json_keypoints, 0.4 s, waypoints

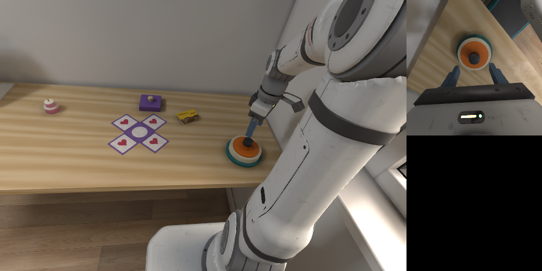R 415 -117 137, 1 0 -100, -73 68 -1, 70. Camera -52 179 579, 68 -18 -71, -12 -98 14
{"arm": {"points": [413.9, -116.8, 257.0, 448.0, -147.9, 137.5, 382.4, -86.9, 136.5]}}

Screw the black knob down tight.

{"arm": {"points": [414.4, -117.0, 290.7, 448.1, -147.7, 171.0, 382.4, -86.9, 170.4]}}
